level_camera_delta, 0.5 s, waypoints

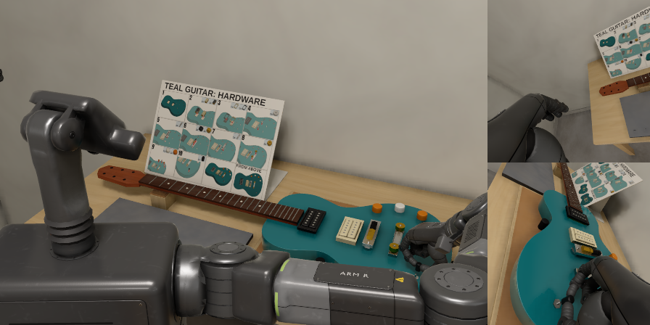R 358 740 791, -1 100 1, -58 -1 81, 1, tips 18 35 106, 19 57 108, 6 45 62, -10 42 56, -22 42 51. L -526 356 919, 1 100 1, -1 1 -100, 96, tips 15 12 123, 21 -106 124, 4 -106 125, -13 -107 122, -28 -104 102. Base. Camera 817, -1 51 86, 100 2 0

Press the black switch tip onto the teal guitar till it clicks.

R498504501500500500499t500505498i501495497m500499501r500499501l500500500 L500500500500500500500 B500500500
